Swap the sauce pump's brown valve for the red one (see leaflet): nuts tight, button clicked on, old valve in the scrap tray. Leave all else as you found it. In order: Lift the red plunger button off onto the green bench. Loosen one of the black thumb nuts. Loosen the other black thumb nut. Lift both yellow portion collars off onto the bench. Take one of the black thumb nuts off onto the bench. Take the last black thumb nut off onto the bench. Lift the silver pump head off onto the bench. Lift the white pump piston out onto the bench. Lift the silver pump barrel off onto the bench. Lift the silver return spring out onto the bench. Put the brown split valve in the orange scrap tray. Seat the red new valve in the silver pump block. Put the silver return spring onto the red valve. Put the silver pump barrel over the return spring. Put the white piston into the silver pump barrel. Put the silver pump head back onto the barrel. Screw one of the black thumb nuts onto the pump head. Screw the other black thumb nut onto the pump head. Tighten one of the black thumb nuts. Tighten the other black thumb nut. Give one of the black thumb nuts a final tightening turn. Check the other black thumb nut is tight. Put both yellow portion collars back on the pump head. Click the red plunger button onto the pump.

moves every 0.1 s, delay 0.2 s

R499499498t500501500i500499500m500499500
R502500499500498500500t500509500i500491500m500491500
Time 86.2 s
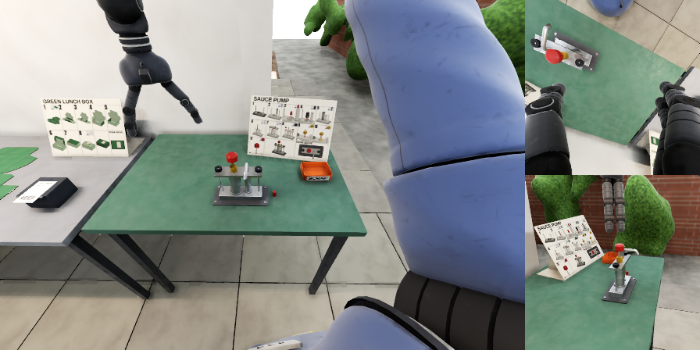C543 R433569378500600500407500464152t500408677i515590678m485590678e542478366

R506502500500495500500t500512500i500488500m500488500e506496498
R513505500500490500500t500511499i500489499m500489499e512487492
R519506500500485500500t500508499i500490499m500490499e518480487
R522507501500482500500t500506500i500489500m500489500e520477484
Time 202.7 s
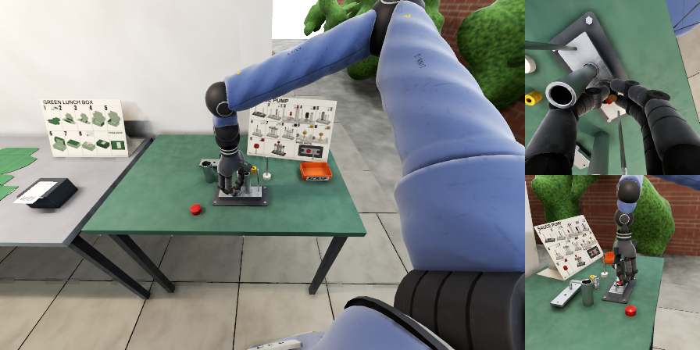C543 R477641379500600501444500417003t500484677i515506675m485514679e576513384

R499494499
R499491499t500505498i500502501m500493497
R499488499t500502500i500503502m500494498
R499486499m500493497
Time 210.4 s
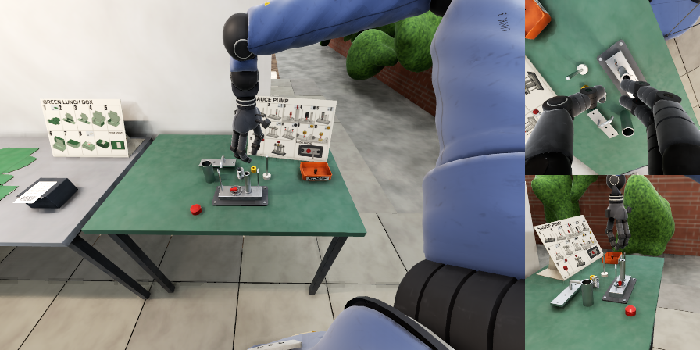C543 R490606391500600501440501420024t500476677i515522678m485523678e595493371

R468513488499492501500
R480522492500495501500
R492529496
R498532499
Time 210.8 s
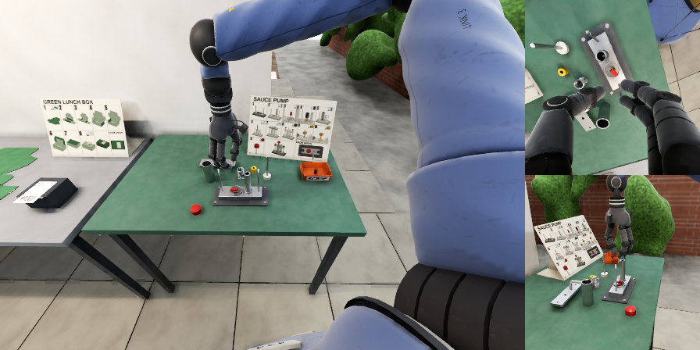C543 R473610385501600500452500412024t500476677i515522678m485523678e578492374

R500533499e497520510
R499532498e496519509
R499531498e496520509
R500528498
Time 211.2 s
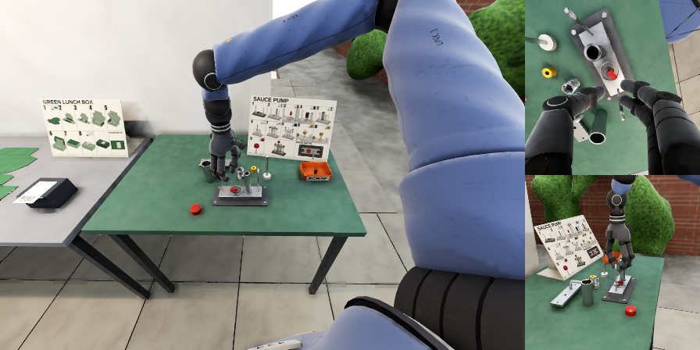C543 R472625384500600500453500412024t500476677i515522678m485523678e574500379

R500518499
R500510499
hold
hold
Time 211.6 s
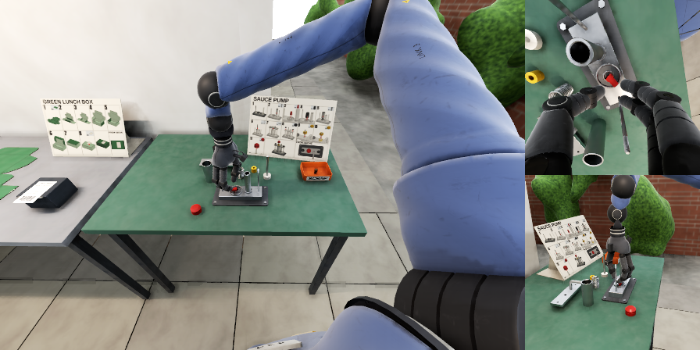C543 R472636384500600500453500412024t500476677i515522678m485523678e572507382

hold
hold
hold
R499500498500497500500
R498500497500493500500
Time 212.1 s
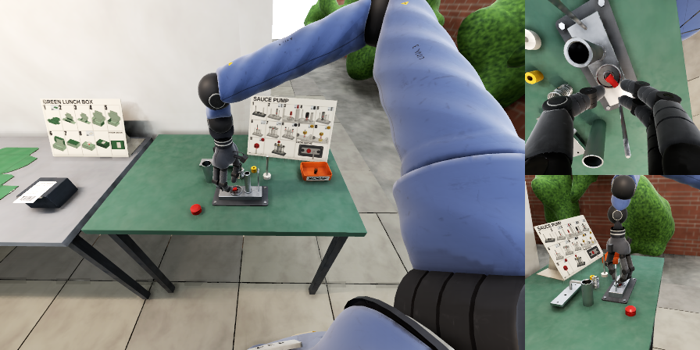C543 R472637384500600500453500412024t500476677i515522678m485523678e572507382

R498501496500489500500
R498503496500486500500
R498507496500486500500
R498509497500489500500e494503502
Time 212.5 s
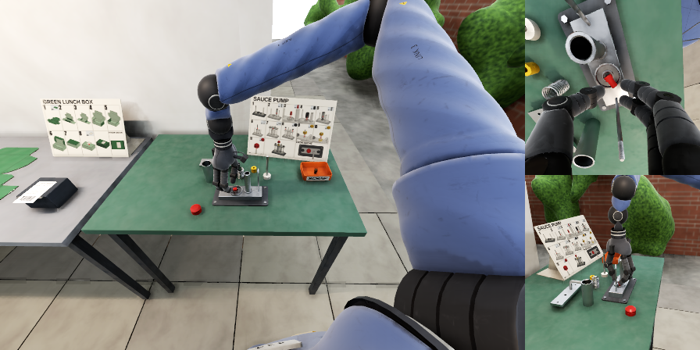C543 R472637383500600500464500407024t500476677i515522678m485523678e571507382

R498508498501494500500
R499506498
R500503498500500500500
hold
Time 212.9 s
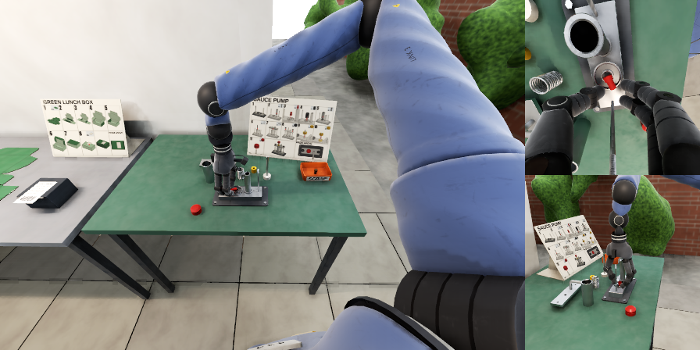C543 R471642383500600500477500403024t500476677i515522678m485523678e569508383

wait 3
R501500499
hold
R501499498
R501499498t500499500
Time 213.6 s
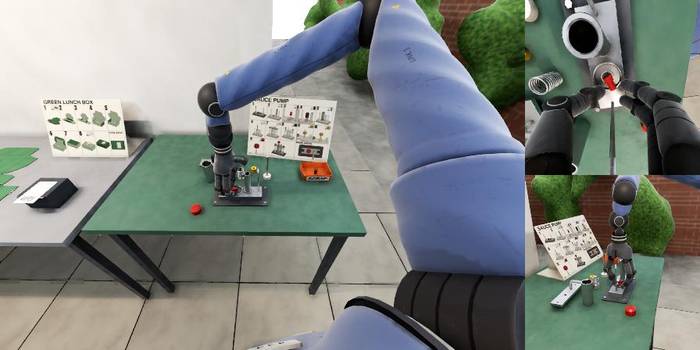C543 R471642383500600501477501403024t500476677i515522678m485523678e569508383

hold
hold
Rt500504500i500496500m500496500
Rt500505500i500495500m500495500
hold
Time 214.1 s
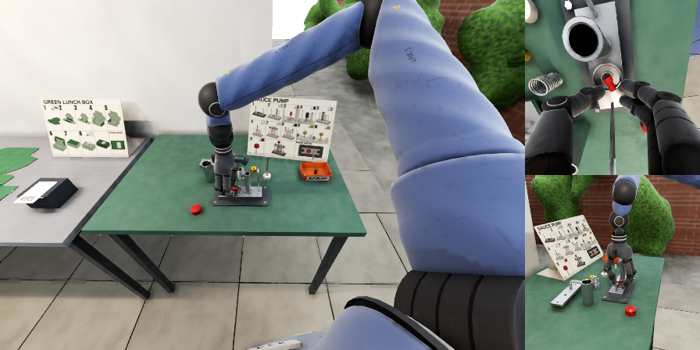C543 R471642383500600500477500403024t500476676i515522678m485523678e569508383

Rt500505500i500495500m500495500
Rt500505500i500495500m500495500
Rt500505500i500495500m500495500
Rt500505500i500495500m500495500
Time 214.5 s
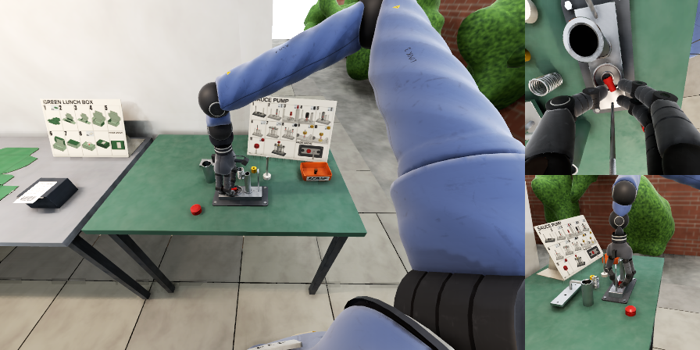C543 R471642383500600500477500403014t500481676i515517678m485518678e569509383

Rt500505500i500495500m500495500
Rt500505500i500495500m500495500
Rt500499500i500499500m500495500
Rt500502499i500498499m500499500
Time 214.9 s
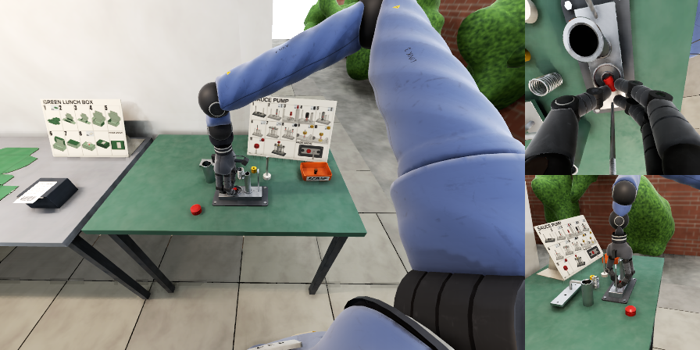C543 R471642383500600500477500403002t500487677i515512678m485512678e569508383

Rt500505498i500496498m500499499
hold
Rt500506498i500495498m500498499
Rt500505498
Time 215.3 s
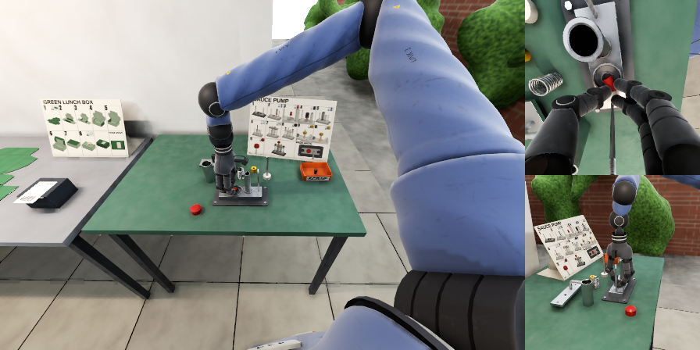C543 R471642383500600500477500403000t500488677i515511678m485508678e569508383

hold
hold
R499498499
R499496499
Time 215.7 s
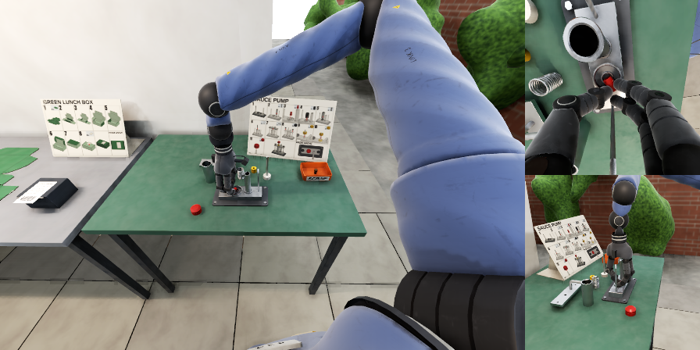C543 R471642383500600500477500403000t500489676i515511678m485507677e569508383

R500494499
R500492498
R499490498
R499488499
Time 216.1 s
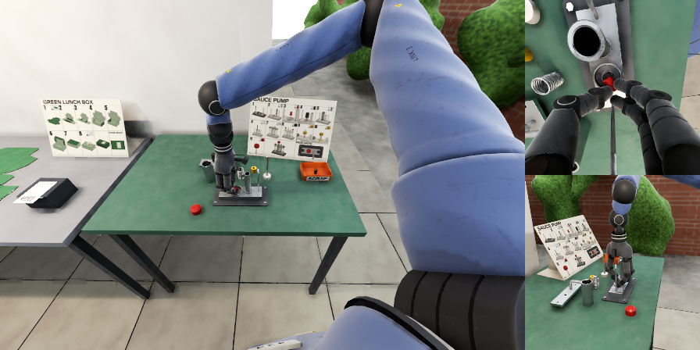C543 R472640383500600500477500403000t500489676i515511678m485507677e570508383

R499488499
R499490499
R500492499
R500495499
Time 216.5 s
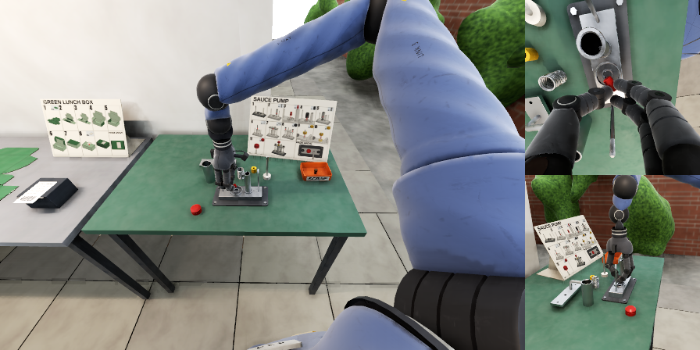C543 R471636382500600500477500403000t500489676i515511678m485507677e571506382

hold
R499498499
hold
hold
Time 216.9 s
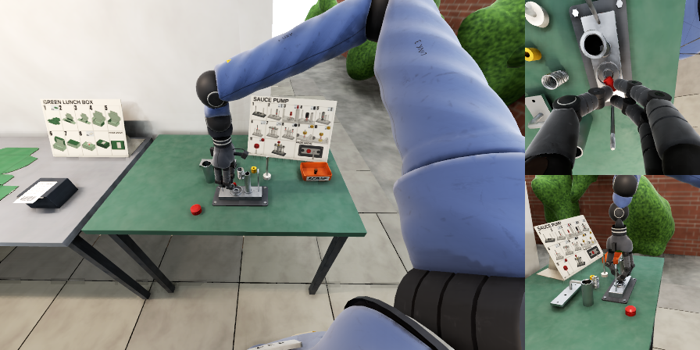C543 R471635383500600500477500403000t500489676i515511678m485507677e571505381

hold
R500490498
R500479498e504488494
R499464499e506480490
R499453499e508476488
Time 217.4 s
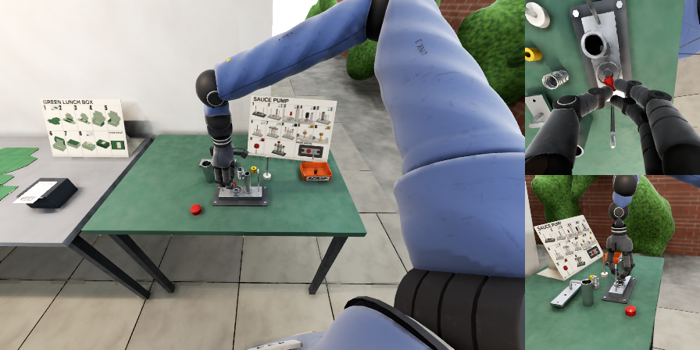C543 R472633382500600500477500403000t500489676i515511678m485507677e571504381

R500449499e510475486
R502451499500500501500e514476485
R511460500498502506500e537484484
R521471501497503512500e562501486
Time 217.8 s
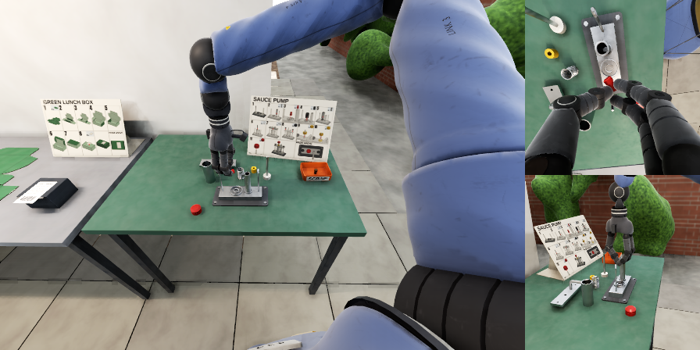C543 R472614383499600500477500403000t500490676i515511678m485507677e575493375

R526484501497503515500e573519490
R526493501497503515500
R524499501497503515500
R523501501497503515500
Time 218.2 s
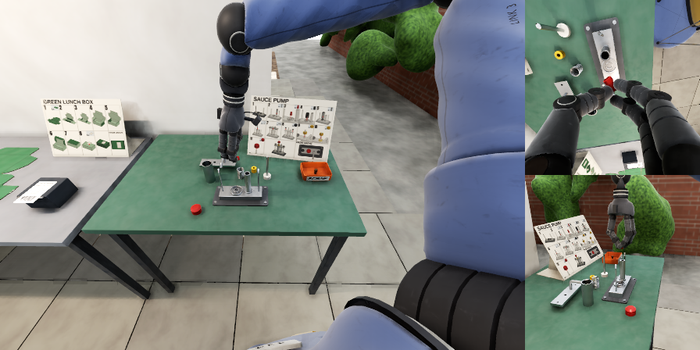C543 R479601383484599498474494404000t500490676i515511678m485507677e599491369

R525503501497503516500t500503499i500494498
R526506500497503516500
R527509500497504516500e564546471
R526510501497504516500
